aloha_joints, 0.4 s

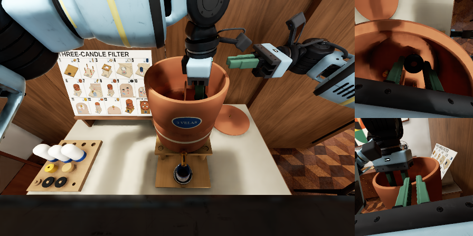R joints 109 58 -80 95 -11 56 -80, 515 -157 393, -2 100 -6, 100 2 0, 11. L joints 134 5 -91 83 113 -86 -27, 453 -69 323, -3 -13 -99, -97 26 -1, 39. Torso joints 431. Base. Head 0 51. Camera 177 0 556, 63 0 -78, 0 -100 0
[2.346, 0.092, -1.590, 1.454, 1.980, -1.500, -0.467, 0.35, 1.901, 1.021, -1.388, 1.658, -0.189, 0.978, -1.391, 0.10, 0.431, 0.000, 0.000, 0.000, 0.002, 0.888]

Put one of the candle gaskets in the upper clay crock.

[2.337, 0.095, -1.594, 1.465, 1.970, -1.490, -0.462, 0.25, 1.901, 1.021, -1.388, 1.657, -0.188, 0.978, -1.392, 0.10, 0.431, 0.000, 0.000, 0.000, 0.002, 0.888]
